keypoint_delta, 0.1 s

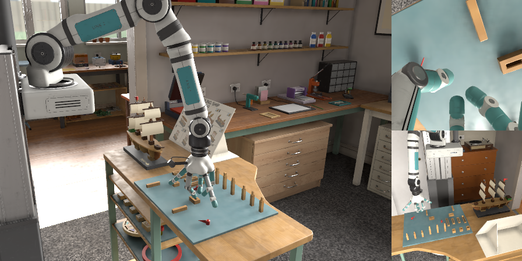R 20 606 1129, 0 100 1, 72 0 70, 21, tips 0 -19 147, 109 -35 132, 11 15 147, -11 15 147, -113 -37 129. Base. Camera 703, 0 31 95, 100 -2 0

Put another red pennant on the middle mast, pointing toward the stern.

R524530455500500498500500498t500499500i504499496m500500500r500500500l500500500 B500500500
